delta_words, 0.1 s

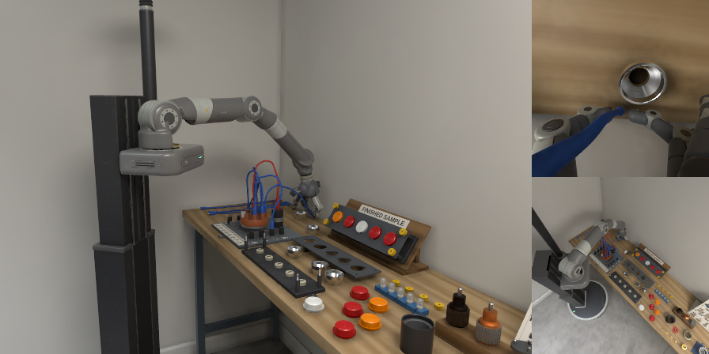R 229 543 1927, 20 97 10, -46 0 89, 21, tips 0 -23 158, 30 124 157, 0 21 160, -30 125 157. Base. Camera 558, 0 18 98, 100 -1 0

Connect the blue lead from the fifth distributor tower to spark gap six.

R right 1 down 6 near 1 tipaway 0 close 2t500502500i500500500m500498500r500500500 B500500500
